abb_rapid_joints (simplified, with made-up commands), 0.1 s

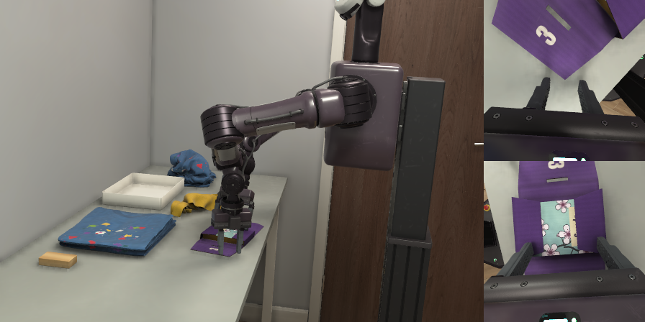R joints 67 54 -100 97 -44 2 43, 441 -153 37, 4 44 -90, 100 -8 0, 100. L joints 77 18 -113 95 -64 -14 106, 389 42 27, 0 0 -100, -86 -51 0, 44. Torso joints 783. Base. Camera -5 1553 636, 23 -95 -21, -97 -25 5
T_ROB_R: MoveAbsJ [66.7,53.8,-100.0,97.3,-44.0,1.9,42.8], v10, fine, tool0;
T_ROB_R: g_MoveTo 100.3;
T_ROB_L: MoveAbsJ [77.4,18.0,-112.6,94.9,-64.2,-14.1,106.5], v10, fine, tool0;
T_ROB_L: g_MoveTo 43.7;
Set_torso [783.2];
Set_base [0.0,0.0,0.0];

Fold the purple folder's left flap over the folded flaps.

T_ROB_R: MoveAbsJ [66.3,53.2,-100.4,96.4,-43.7,1.5,42.4], v50, fine, tool0;
T_ROB_R: g_MoveTo 100.5;
T_ROB_L: MoveAbsJ [77.4,17.8,-112.5,94.5,-64.2,-14.0,106.4], v20, fine, tool0;
